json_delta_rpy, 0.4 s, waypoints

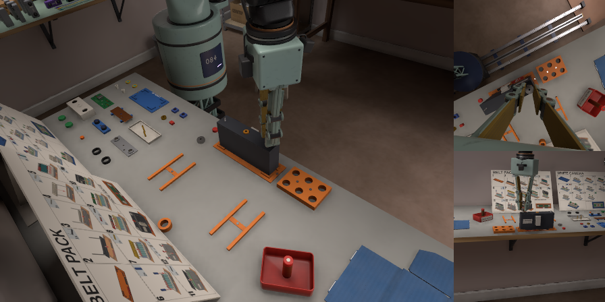R 729 -348 134, 0 0 -100, 82 -57 0, 22. Base. Camera 1051 -761 606, -54 46 -71, 71 70 -9

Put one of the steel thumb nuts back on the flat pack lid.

{"arm": {"position": {"x": 0.1, "y": -0.1, "z": -6.6}, "rotation": {"roll": 0.0, "pitch": 0.1, "yaw": 0.0}, "grip": 0.09}, "base": {"forward": 0.2, "left": 0.0, "turn_left": 0.0}}
